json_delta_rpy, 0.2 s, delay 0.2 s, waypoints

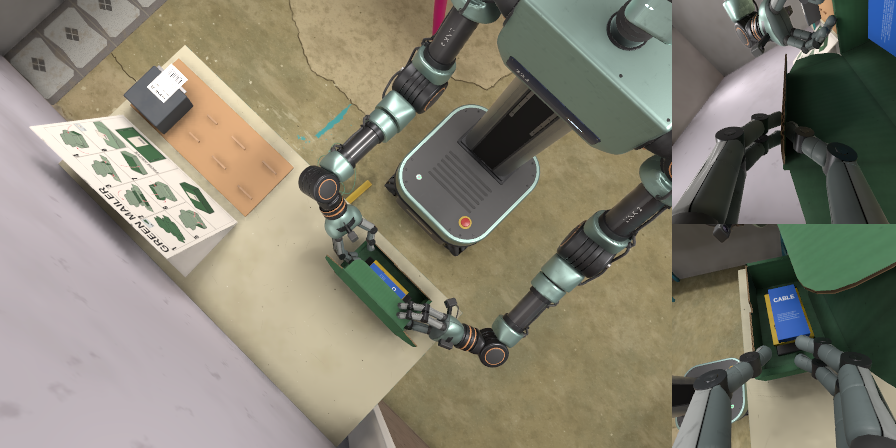R 551 -55 942, 9 71 -70, 99 -16 -4, 25, tips 0 -22 145, 12 21 146, -12 19 146. L 591 110 1020, 40 -88 25, 51 -1 -86, 0, tips 0 8 145, 12 -7 147, -12 -6 146. Base. Camera 677 -25 2337, -9 -9 -99, -72 70 0

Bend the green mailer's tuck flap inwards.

{"right": {"position": {"x": -1.2, "y": -0.5, "z": -9.6}, "rotation": {"roll": -0.8, "pitch": 1.1, "yaw": 0.1}, "grip": 0.25, "thumb": {"thumb_x": 0.0, "thumb_y": -0.8, "thumb_z": -0.6}, "index": {"index_x": 0.0, "index_y": -0.3, "index_z": 0.0}, "middle": {"middle_x": 0.0, "middle_y": 13.2, "middle_z": 3.8}}, "left": {"position": {"x": 1.8, "y": -0.4, "z": -4.2}, "rotation": {"roll": 0.4, "pitch": -2.2, "yaw": 0.0}, "thumb": {"thumb_x": 0.0, "thumb_y": -17.0, "thumb_z": -9.0}, "index": {"index_x": 0.0, "index_y": 21.7, "index_z": -11.5}, "middle": {"middle_x": 0.0, "middle_y": 13.0, "middle_z": -6.1}}, "base": {"forward": 0.1, "left": 0.0, "turn_left": 0.0}}
